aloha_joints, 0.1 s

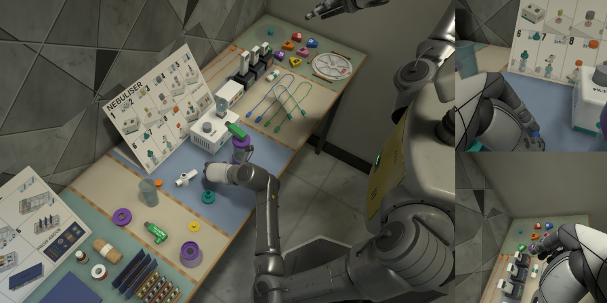R joints 57 128 -33 136 -95 82 -15, 412 -453 1305, 78 5 -63, -21 -92 -33, 104, tips 9 -10 133, 25 112 135, 7 113 135, -11 113 131. L joints 28 17 -61 102 -9 -68 109, 588 -71 874, 20 -56 -80, -94 -34 0, 3, tips 16 -33 135, 18 -57 136, 7 -47 80, -11 -44 71. Torso joints 802. Base. Camera 331 572 1915, 19 -56 -81, -94 -35 2
[0.488, 0.295, -1.069, 1.782, -0.149, -1.191, 1.905, 0.03, 0.016, -0.033, 0.135, 0.018, -0.057, 0.136, 0.007, -0.047, 0.080, -0.011, -0.044, 0.071, 0.987, 2.232, -0.577, 2.381, -1.660, 1.436, -0.263, 1.00, 0.009, -0.010, 0.133, 0.025, 0.112, 0.135, 0.007, 0.113, 0.135, -0.011, 0.113, 0.131, 0.802, 0.000, 0.000, 0.000]

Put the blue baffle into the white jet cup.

[0.499, 0.294, -1.059, 1.811, -0.133, -1.225, 1.891, 0.00, 0.017, -0.046, 0.131, 0.020, -0.045, 0.131, 0.007, -0.047, 0.077, -0.011, -0.044, 0.068, 0.987, 2.232, -0.578, 2.381, -1.660, 1.436, -0.263, 1.00, 0.009, -0.010, 0.133, 0.025, 0.112, 0.135, 0.007, 0.113, 0.135, -0.011, 0.113, 0.131, 0.802, 0.000, 0.000, 0.000]
